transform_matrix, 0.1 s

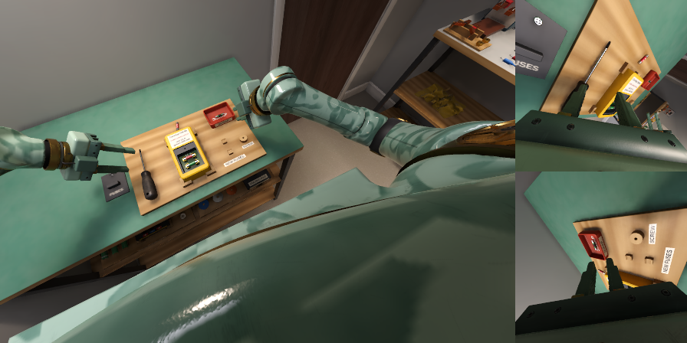R 494 -141 123, 60 28 -74, -78 4 -62, 20. L 504 217 92, 10 -57 -81, 40 -72 56, 52. Camera 125 -26 537, 37 -18 -91, -44 -90 0
right matrix: 0.142 -0.784 0.604 0.494 -0.958 0.044 0.282 -0.141 -0.248 -0.619 -0.745 0.123; gripper: 0.020
left matrix: 0.910 0.402 0.097 0.504 0.381 -0.724 -0.575 0.217 -0.161 0.560 -0.813 0.092; gripper: 0.052

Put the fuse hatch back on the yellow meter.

right matrix: 0.142 -0.784 0.605 0.494 -0.959 0.044 0.282 -0.141 -0.247 -0.620 -0.745 0.123
left matrix: 0.950 0.190 0.248 0.498 0.309 -0.693 -0.652 0.247 0.047 0.696 -0.717 0.085
